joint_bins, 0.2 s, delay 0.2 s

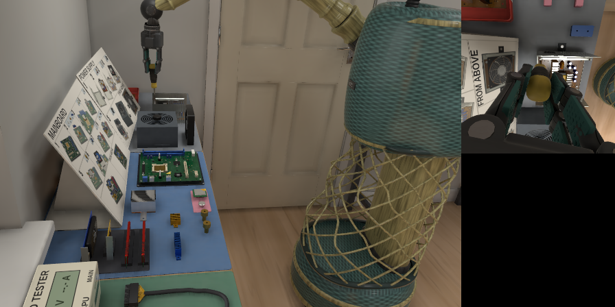R joints 126 7 3 66 -8 -60 101, 943 -285 203, 0 0 -100, -98 18 0, 29. Torso joints 580. Base. Camera 807 1333 638, -12 -88 -45, -99 10 7

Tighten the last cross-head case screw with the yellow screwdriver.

129 125 122 130 135 130 164 3 128 128 128 128
